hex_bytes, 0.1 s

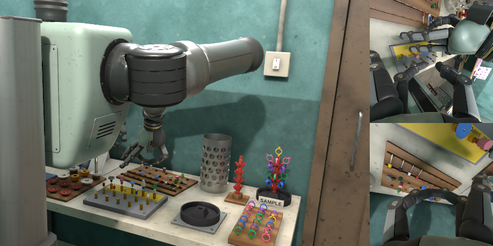R -101 411 1155, -6 96 29, -99 -4 -10, 0, tips 0 -9 128, 23 91 138, 0 4 130, -23 91 138. L -198 320 1111, 60 77 -24, 68 -64 -37, 16, tips 0 17 145, 23 -101 130, 0 -16 146, -23 -103 129. Base. Camera 500, 1 22 98, 100 -5 0

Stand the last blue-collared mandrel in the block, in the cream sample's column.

81583079D76E75669DFFF80080080080080080080080080080080080084E78D79E7FD803824E09800800800800800800800800800800800800800800800
